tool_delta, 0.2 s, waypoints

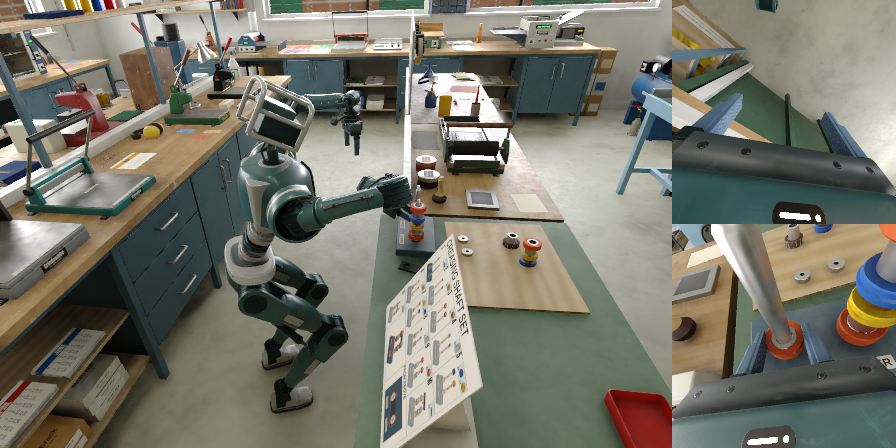R 256 748 1196, 83 54 -15, -18 0 -98, 48. L 44 645 1623, 0 100 0, -31 0 95, 110. Base. Camera 807, -2 54 84, 100 4 0

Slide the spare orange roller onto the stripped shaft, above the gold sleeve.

R498499502500500500492 L500500500 B500500500
